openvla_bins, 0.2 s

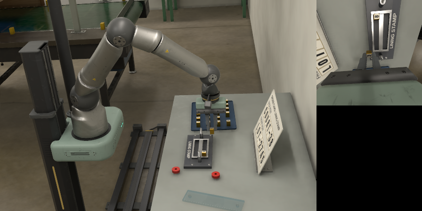R 208 85 1744, 9 88 46, -99 3 14, 15. Base. Camera 977, -9 -88 -46

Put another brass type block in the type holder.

113 146 101 128 130 129 0 128 128 128
